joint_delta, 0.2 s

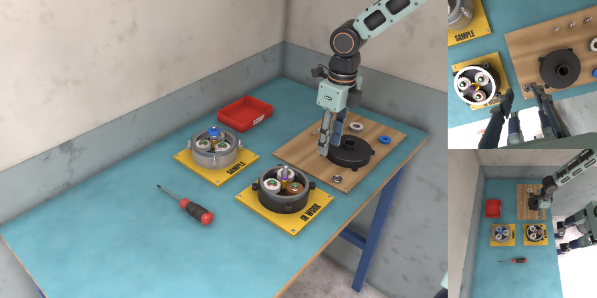R joints 30 27 28 115 -19 42 10, 463 -54 983, 0 -1 -100, -1 -100 1, 47. Torso joints 417. Base. Camera 83 720 1583, 56 -57 -60, -72 -70 -1

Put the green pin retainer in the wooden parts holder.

R458486527502503518562479
